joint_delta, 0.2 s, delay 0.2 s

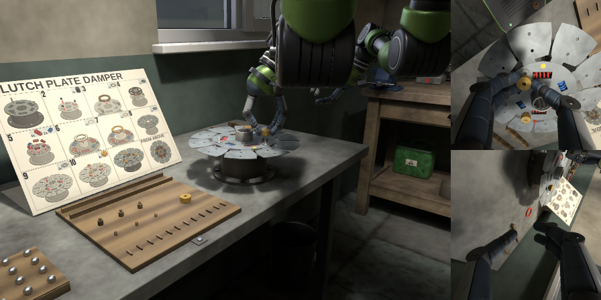R joints 55 5 96 24 -94 -121, 430 -447 158, 50 70 -52, -2 61 80, 26, tips 0 -23 146, 12 21 147, -12 21 147. L joints -55 15 85 -40 -110 -82, 398 -116 124, 0 0 -100, 59 81 0, 14, tips 0 15 145, 12 -16 146, -12 -16 146. Torso joints 795. Base. Camera -85 558 347, 64 -70 -32, -74 -67 -1

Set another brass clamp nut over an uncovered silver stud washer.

Rt500500500i500500500m500499499 L500492499502507505486t500489496i500511496m500509497 B500500500
